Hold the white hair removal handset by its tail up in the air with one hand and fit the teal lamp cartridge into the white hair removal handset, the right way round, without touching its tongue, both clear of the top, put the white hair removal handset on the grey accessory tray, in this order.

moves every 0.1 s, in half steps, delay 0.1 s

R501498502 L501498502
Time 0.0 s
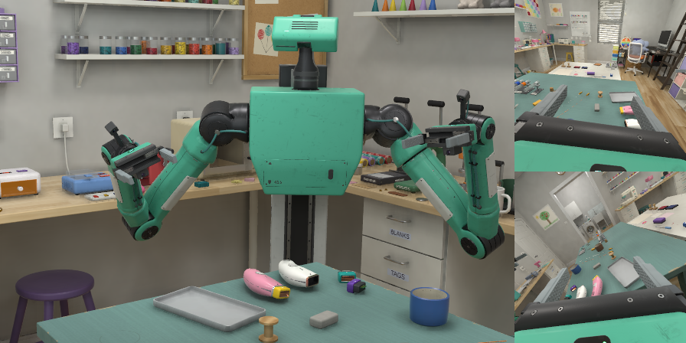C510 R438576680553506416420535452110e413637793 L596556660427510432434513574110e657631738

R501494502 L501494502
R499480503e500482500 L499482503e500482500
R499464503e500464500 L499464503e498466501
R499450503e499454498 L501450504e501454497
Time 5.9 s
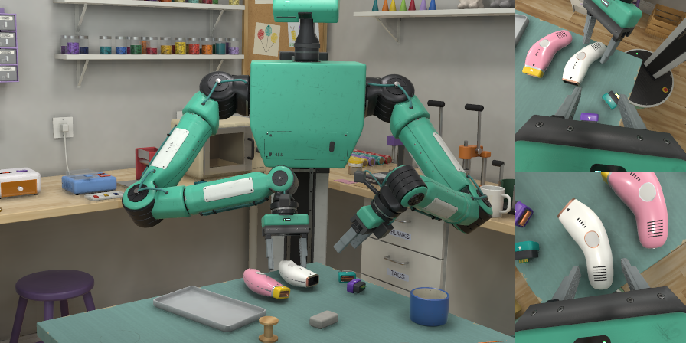C510 R519636675506591460401499484070e427605715 L552618661445575536561507579064e638605710

R501514494
R500506500
hold
hold
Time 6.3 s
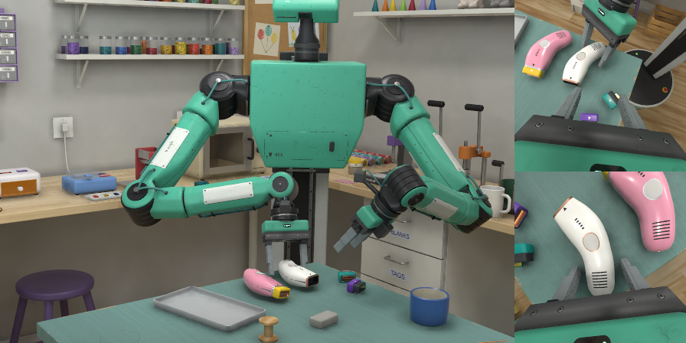C510 R519639674506591460401499484070e427604715 L552618661445575536561507579064e638605710

R500498500500500500460
R500498500500500500460
R499498503500500500460
R499498503500500500460
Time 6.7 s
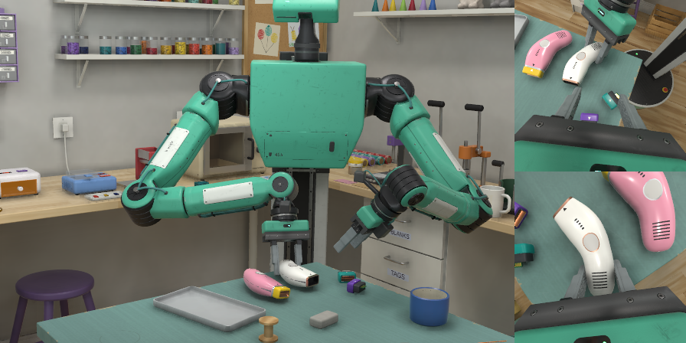C510 R519639674506591460401499484043e427604715 L552618661445575536561507579064e638605710

R499498503499500498490
R501498502499500498490
R501498502500500500490
hold
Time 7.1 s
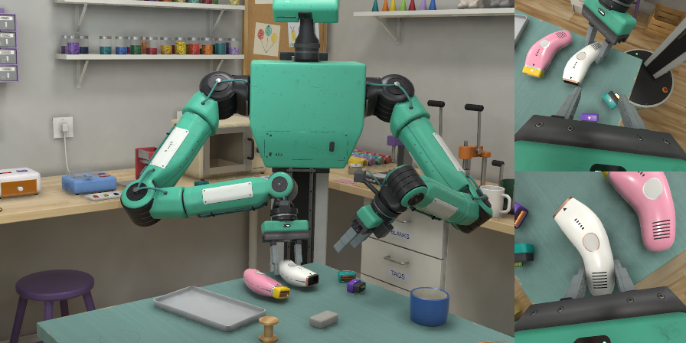C510 R519639674506591460401500484043e427605715 L552618661445575536561507579064e638605710

hold
R498498501
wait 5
R499496503
hold
hold
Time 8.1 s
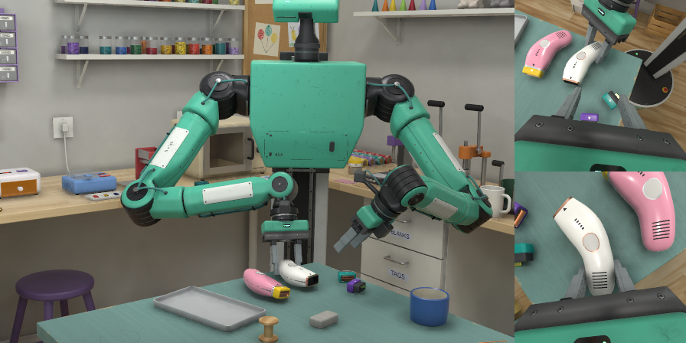C510 R519639674506591460401500484043e426604715 L552618661445575536561507579064e638605710

R501478502 L499500503498508497500e498488487
R499458503 L502502503497514492500e501476477
R494434499500498500500 L504504502492520488500e506464469
R483422492500494500500e479450466 L505506504491526487500e507456464
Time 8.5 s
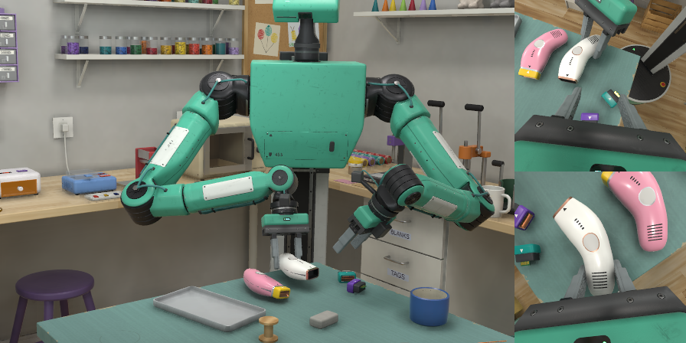C510 R519634674506592460401500484043e427603714 L553619661451578539567505574064e638602708

R455430480500484500500e441422475 L505508504489530488500e503452462
R427448468500476500500e411420505 L504508502489530488500e501452463
R409466463500472500500 L502506503487530487500e500452464
R405480461500472500500 L504506502487530487500e499454467
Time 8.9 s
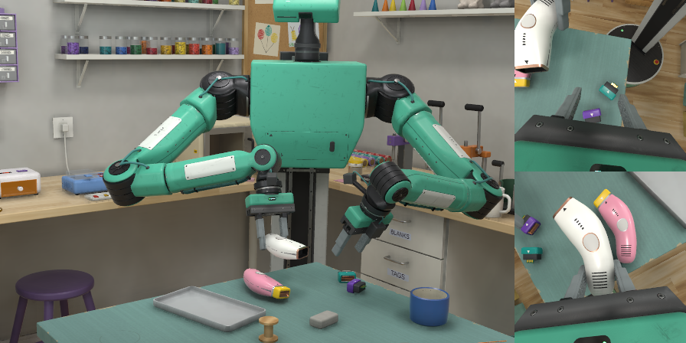C510 R508620669511592462404500471043e416590710 L554621661467585541582504557064e640593700

R404490459500472500500e420456557 L507506503485530489500e497456471
R407494460501472502500e433462558 L506506501486530490500
R412496463501472502500 L504506499484530491500
R419494466500474500500 L504508499484530491500e492472481
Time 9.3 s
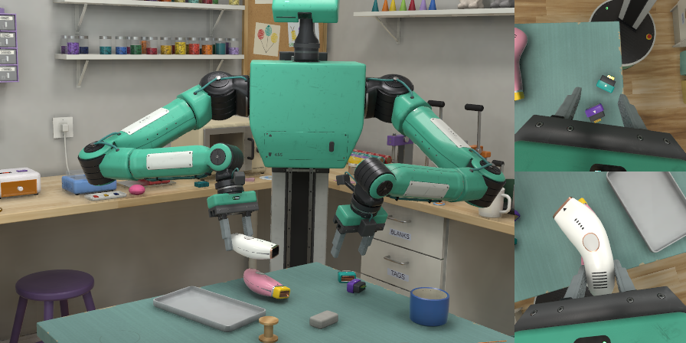C510 R487619660518592466413499451043e398579722 L554623661483591538593502537064e639584694

R438492473500480500500 L504506499485530493500e497462478
R456490482500486500500 L504504499487526495500
R480492492498492501500 L503504501488520496500
R494494499 L503502501492514498500
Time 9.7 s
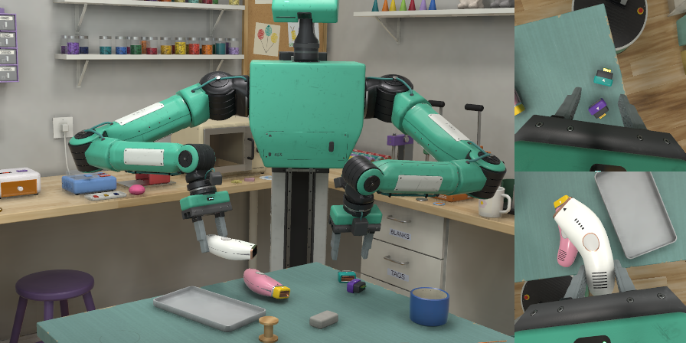C510 R475618654523593470420500440043e390572729 L555625661495595530599500517064e638578691

hold
hold
hold
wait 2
R504498502 L503500505
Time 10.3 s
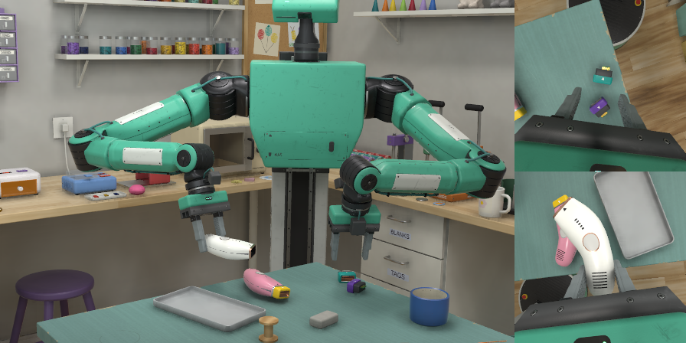C510 R475618654522592469421499439043e390572729 L555625661496596528599500513064e638578690

hold
hold
hold
L502516506
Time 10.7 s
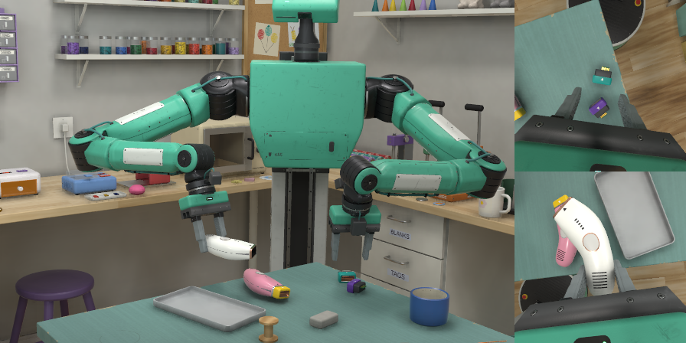C510 R475618654522592469421499439043e390572729 L555625661496596528599500513064e638578690

L502534511
L503546515
L503546515
L502542513
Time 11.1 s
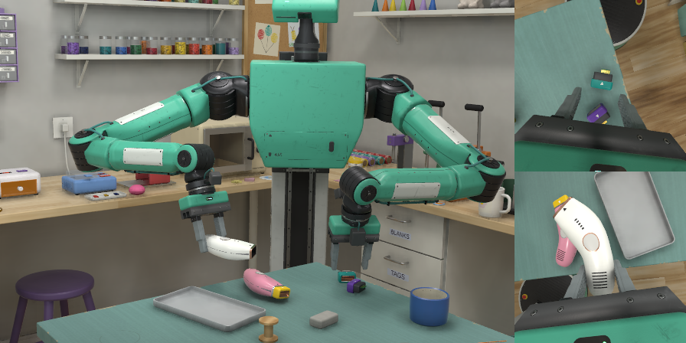C510 R475618654522592469421499439043e390572729 L556634663496596528599500513064e639582693

L501534512
L500526510
L501520509
L501510504
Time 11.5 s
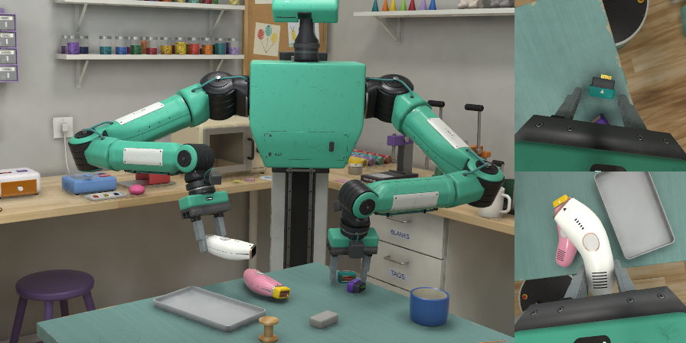C510 R475618654522592469421499439043e390572729 L555641665497596528599500513064e639584694

hold
L501498502
L501498502497502499460
L501498502497500499460
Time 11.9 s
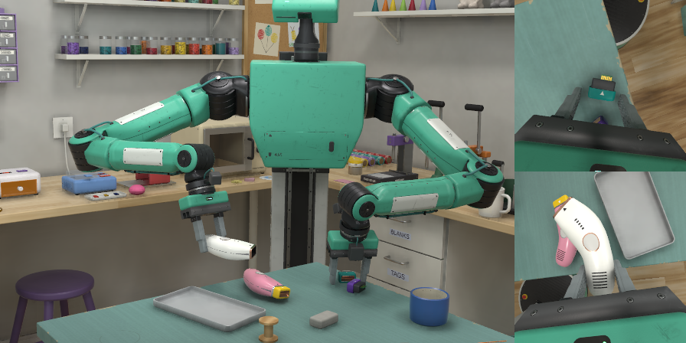C510 R475618654522592469421499439043e390572729 L555641665497596527599500512064e639585694

L501498502500500500460
L502498503500500500460
L501498502500500500490
L501498502500500500490
L501498502500500500490
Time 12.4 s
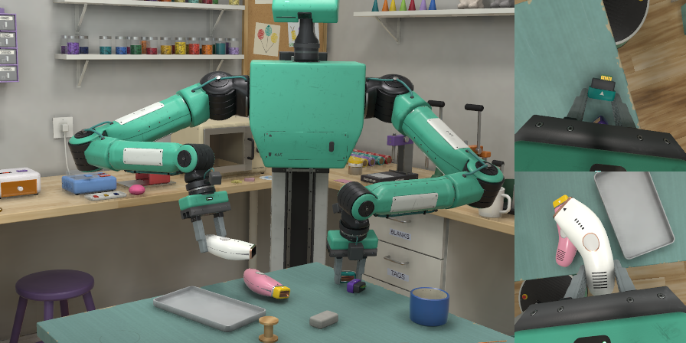C510 R475618654522592469421499439043e390572729 L555641665497596527599500513041e639585694

hold
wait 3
L501480502
L501460502
L492442496500492500500
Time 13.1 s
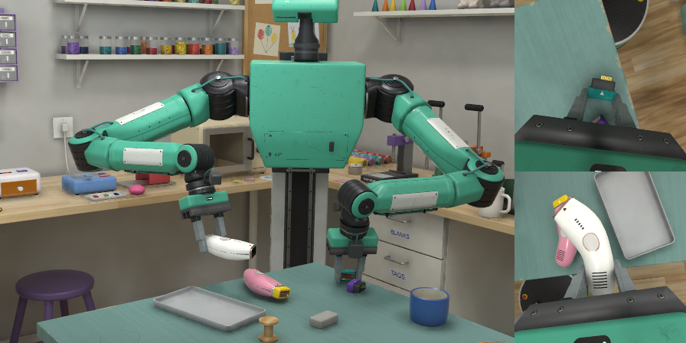C510 R475618654522593469421499439043e390572729 L555638665497596527599500513041e639584694

L483436490500482500500
L471444483501472502500
L466460479501466502500
L461470476500464500500
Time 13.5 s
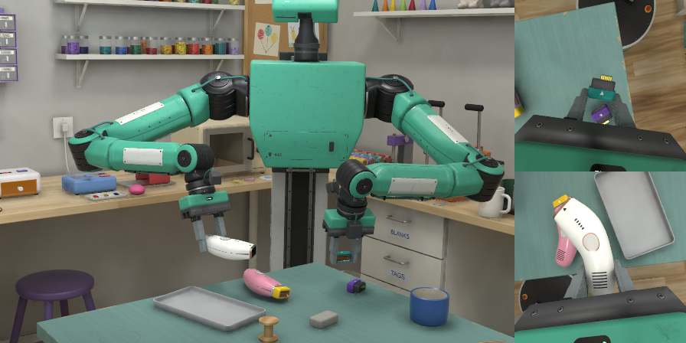C510 R475618654522592469421499439043e390572729 L551627662493596527596500528041e637580691

L457474473498464501500
L452478470498464501500
L451480468500462500500
L450482466500462500500
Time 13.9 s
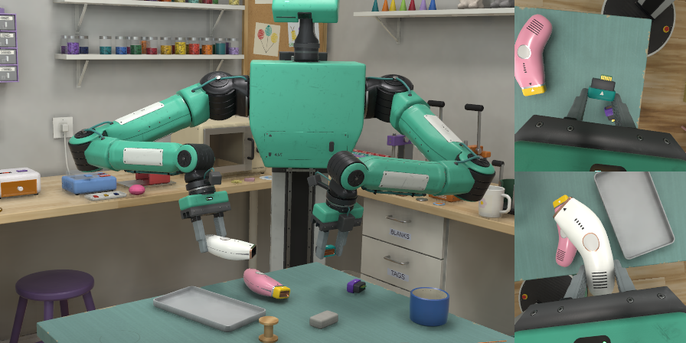C510 R475618654522592469421499439043e390572729 L541622655486596524585499553041e631579688

L447484466498464501500
L447486466498464501500
L447486466498464501500
L449488467498464501500
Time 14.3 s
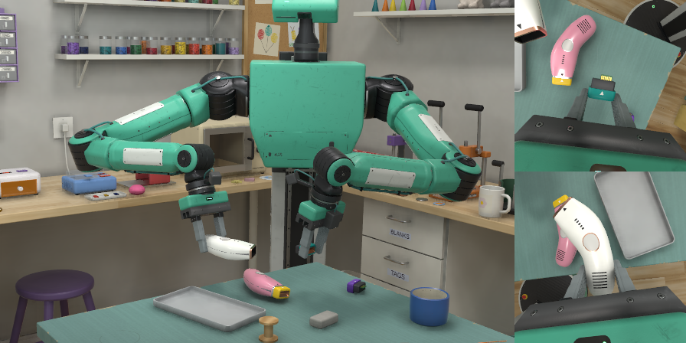C510 R475618654522592469421499439043e390572729 L529619647480596519567499574041e621578684

L451490471498464501500
L455490473498464501500
L458490478498466501500
L464492483498470501500
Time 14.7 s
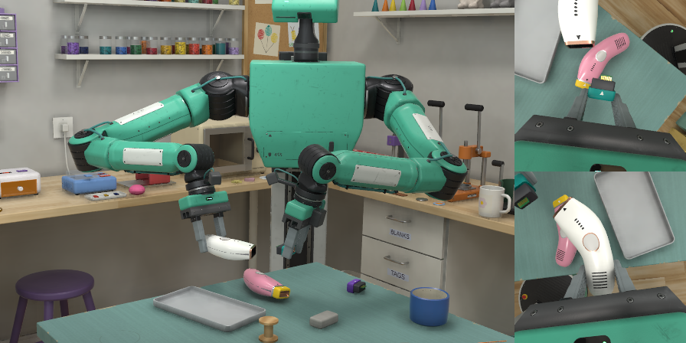C510 R475618654522592469421499439043e390572729 L519617641476596513545499589041e612577682

L469494487498474501500
L472494490498480501500
L473494496500488500500
L486496500500494500500
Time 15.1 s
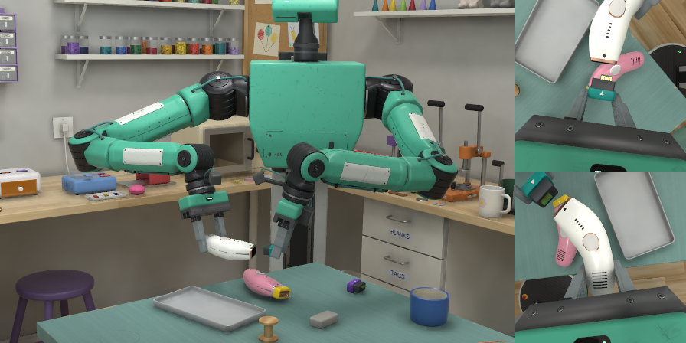C510 R475618654522592469421499439043e390572729 L512616638474596508529500596041e606576681

L497498502
hold
hold
hold
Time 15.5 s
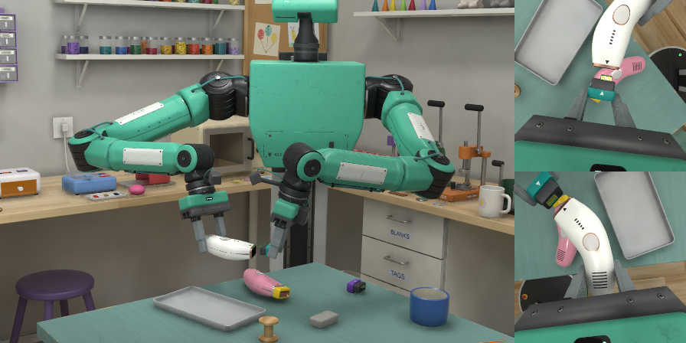C510 R475618654522592469421499439043e390572729 L510616637474596507527500596041e604576680

hold
L496504505501498504500
L488510508502498506500
L486510507502498506500
L484506509502498506500
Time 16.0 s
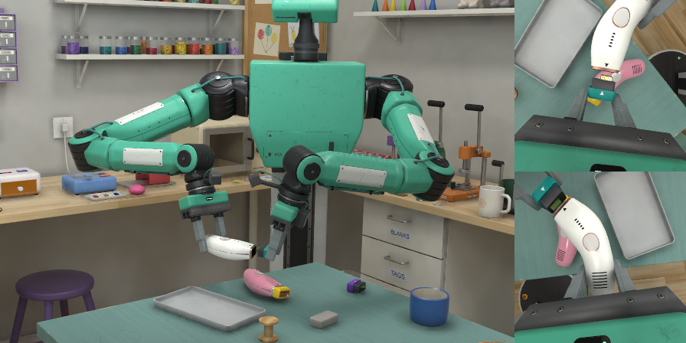C510 R475618654522592469421499439043e390572729 L508618638471595508526500596041e604578681

L492504506
hold
hold
L499498503
L495498503499500498500
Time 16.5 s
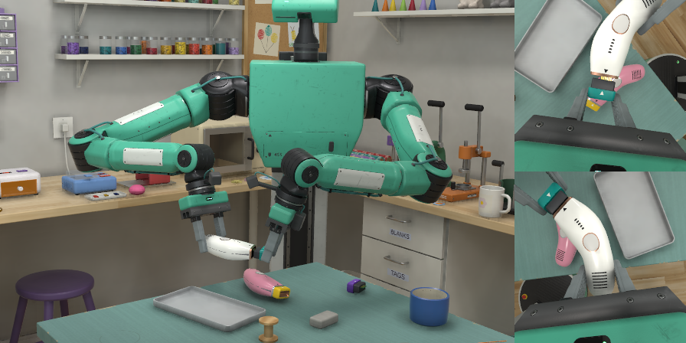C510 R475618654522593469421499439043e390572729 L507619639469595509526500597041e603579681

L493498505
L492498506
L490498507
L487498506e479506502
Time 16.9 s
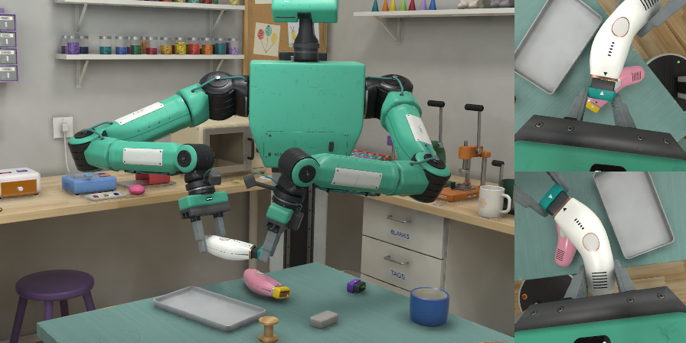C510 R475618654522593470421499439043e390572729 L505619639470595508526500597041e601579681

L486498507
L482498510501500502500
L481498511
L479496512501502504500
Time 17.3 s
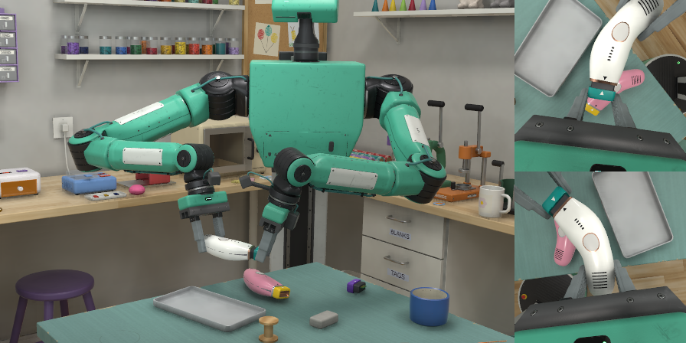C510 R474618655521593470420499440043e390572729 L503619639471595508525499597041e599579681

L481496511501504504500
L482496510
R510496500499498496500 L487498509501502504500
hold
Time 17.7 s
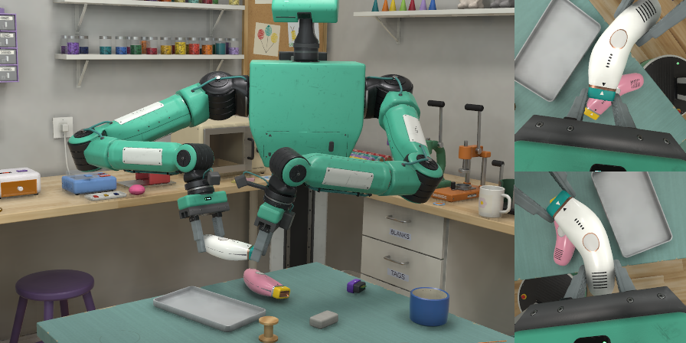C510 R474618655521593470420498440043e390572729 L501619640470595509526500596041e597579681

L496496508501500504500
L503496505501498502500
L507498503
L507498503
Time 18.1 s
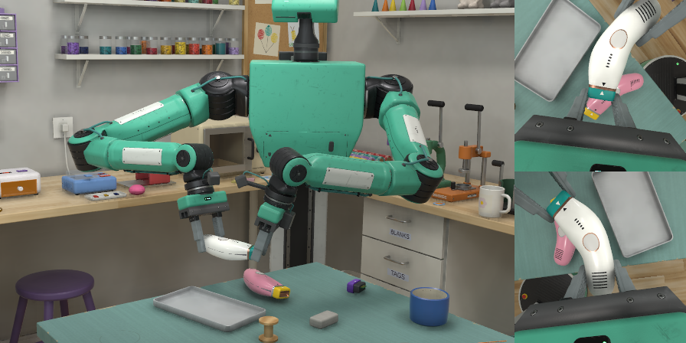C510 R474618655522593470420499440043e390572729 L501619640470595509526499597041e597579681

L507498503
L507498503500500500500
hold
hold
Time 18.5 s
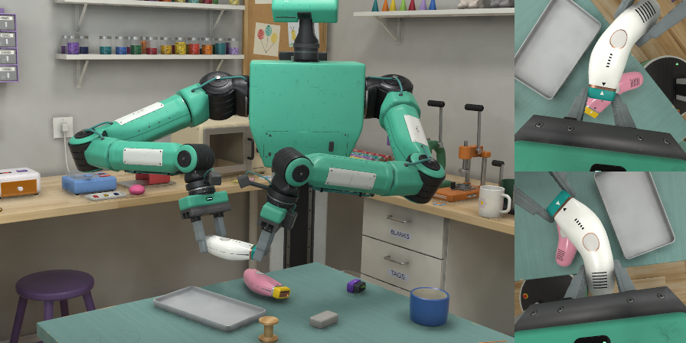C510 R475618654523593470421500439043e390572729 L502619640470595509525499597041e599579681

hold
L501498502500500500523
L499498503
L498498504
L502494503
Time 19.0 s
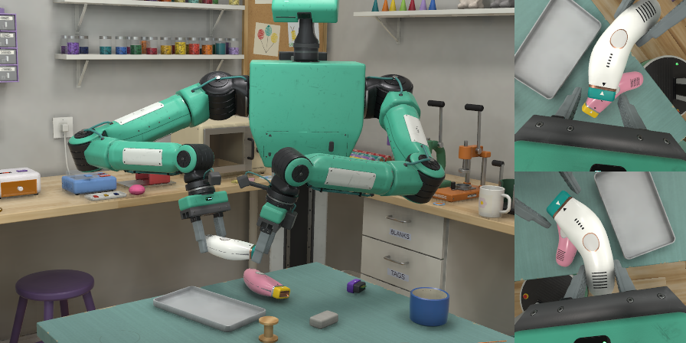C510 R475618654523593470421500439043e390572729 L502619640470595509525499597064e598579681

L516478499
R502496499 L535460495
R498498482 L561448490
R493500461497502499500 L581444488
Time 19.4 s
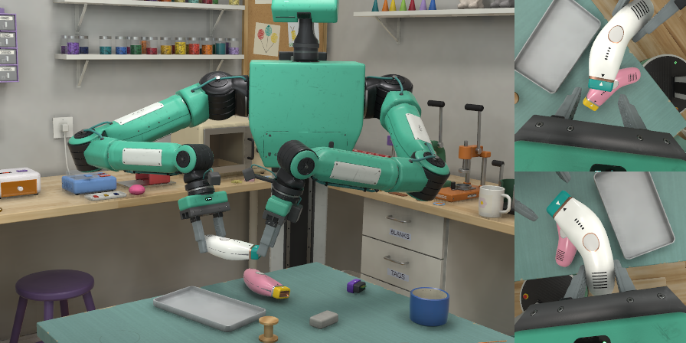C510 R475618654523593470421500439043e390572729 L507614639470595509525499597064e601577681

R486500441497504499500 L591448488
R481498426497504499500 L591460491
R477496417496504498500 L573468493
R474500413496504498500 L551476497
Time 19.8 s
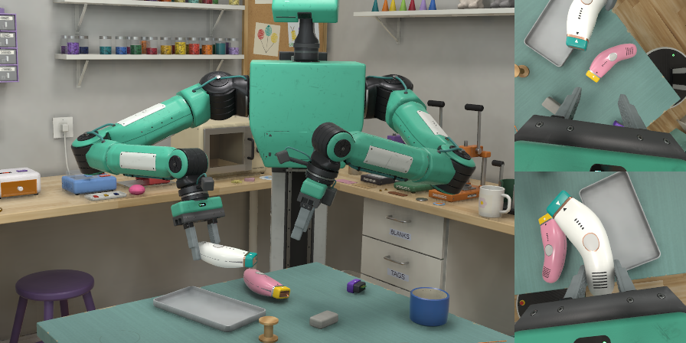C510 R471619640523592469419500441043e393573724 L525604636470595508525499597064e616573681

R477512421496504498500 L524484500
R482520435497504499500
R489526459497504499500
R496526481
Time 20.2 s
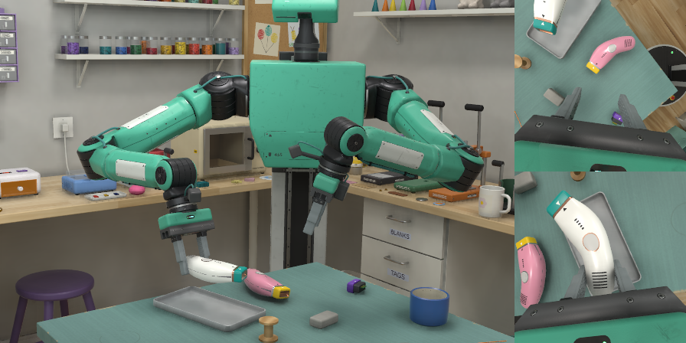C510 R466623623523591467417500443043e400576717 L530601636470595509525499597064e621572682

R499516496
hold
hold
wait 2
R500518507
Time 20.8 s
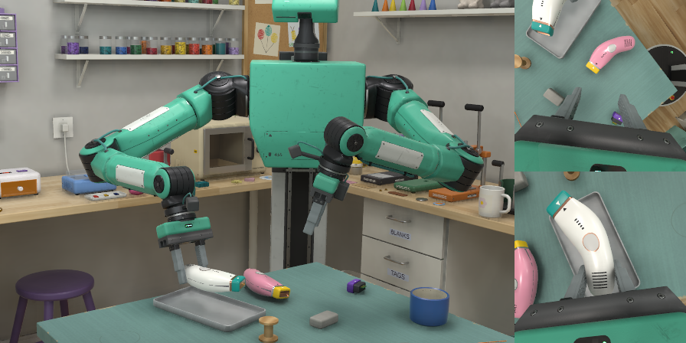C510 R466625622523591466417500444043e400577717 L530601636470595509525499597064e621572682

R498538508
R498546508500502500500
R499536506
R501526504 L503498501
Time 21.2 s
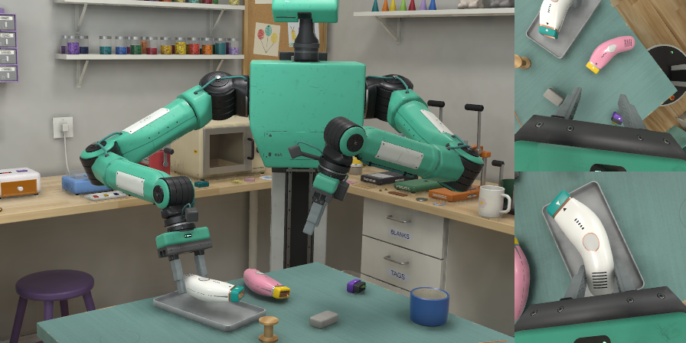C510 R466633623523591466417500444043e400579718 L530601636470595509525499597064e621572681

R501518504
hold
R501498502 L502498503
hold
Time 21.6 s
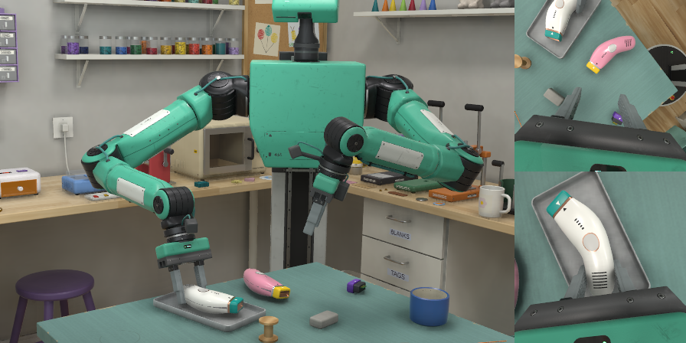C510 R465637623522591466417500444043e401581719 L530601636470595509525499597064e621572681

hold
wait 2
R503498501500500500526
hold
R502498503
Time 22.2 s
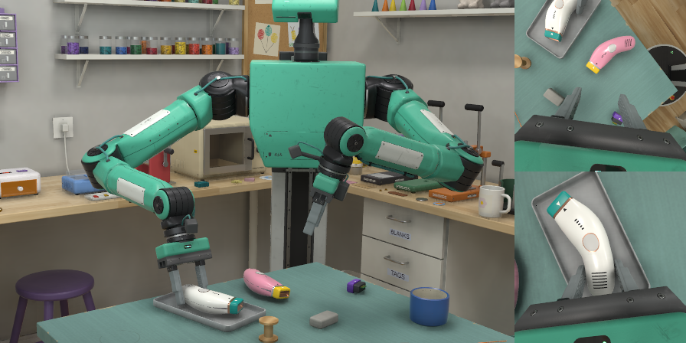C510 R466637623522591466417500444060e401581719 L530601636470595509525499597064e621572681

hold
R499488506
R495472511
R491450516
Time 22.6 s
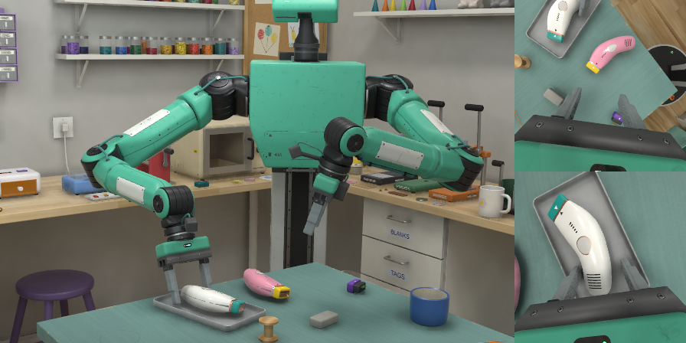C510 R465635624522591466417500444069e400580719 L530601636470595509525499597064e621572681

R489434520
R489426522e477464506
R490428521
R490438517
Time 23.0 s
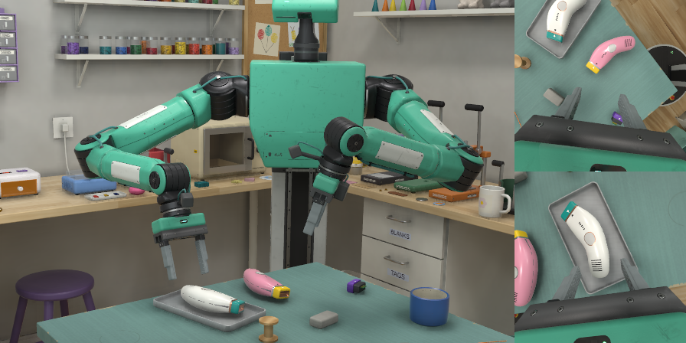C510 R462621628522591466417500444069e395573722 L530601636470595509525499597064e621572681

R495454513
R497472509
R501486504
hold
